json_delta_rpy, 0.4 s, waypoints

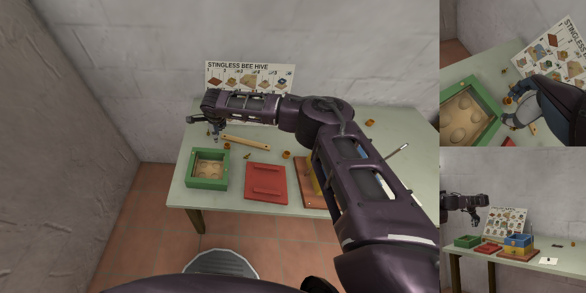R 545 56 154, -24 -13 -96, 96 13 -26, 33, tips 13 16 104, 20 62 105, 5 62 105, -8 34 55, -18 33 50. Base. Camera 126 5 645, 60 5 -80, 8 -100 0

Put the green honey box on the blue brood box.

{"arm": {"position": {"x": 0.2, "y": 21.5, "z": -29.7}, "rotation": {"roll": 4.9, "pitch": -0.1, "yaw": -9.3}, "thumb": {"thumb_x": 0.1, "thumb_y": -0.2, "thumb_z": 0.0}, "index": {"index_x": 0.1, "index_y": -0.3, "index_z": 0.1}, "middle": {"middle_x": 0.0, "middle_y": -0.8, "middle_z": 0.0}, "ring": {"ring_x": -0.1, "ring_y": -0.2, "ring_z": 0.2}, "little": {"little_x": 0.7, "little_y": -0.1, "little_z": -0.3}}}
